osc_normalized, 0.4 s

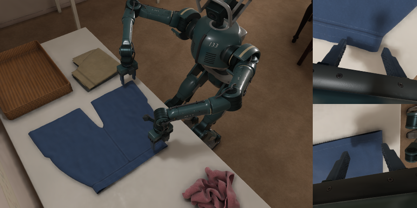R 477 -210 835, 1 0 -100, -100 1 -1, 65. L 595 225 829, 0 0 -100, -100 0 0, 72. Base. Camera 1025 701 1886, -41 -49 -77, -78 62 2

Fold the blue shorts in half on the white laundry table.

[-0.005, -0.009, -0.168, 0.000, 0.000, 0.000, -0.19, 0.006, -0.016, -0.169, 0.000, 0.000, 0.000, -0.18, 0.000, 0.000, 0.000]
